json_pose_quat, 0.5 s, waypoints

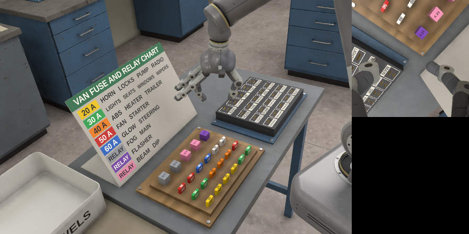R 565 49 160, 7 5 -100, 59 80 9, 70, tips 0 -56 176, 30 124 158, 0 38 178, -30 124 158. Camera -207 689 799, 69 -43 -58, -58 -81 -9
{"arm": {"position": [0.565, 0.049, 0.160], "rotation": [0.027, 0.312, 0.949, 0.037], "gripper": 0.070, "thumb": [0.000, -0.056, 0.176], "index": [0.030, 0.124, 0.158], "middle": [0.000, 0.038, 0.178], "ring": [-0.030, 0.124, 0.158]}}

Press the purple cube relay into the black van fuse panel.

{"arm": {"position": [0.573, 0.087, 0.115], "rotation": [0.039, 0.427, 0.902, 0.051], "gripper": 0.041, "thumb": [0.000, -0.035, 0.175], "index": [0.030, 0.125, 0.157], "middle": [0.000, 0.027, 0.178], "ring": [-0.030, 0.125, 0.157]}}
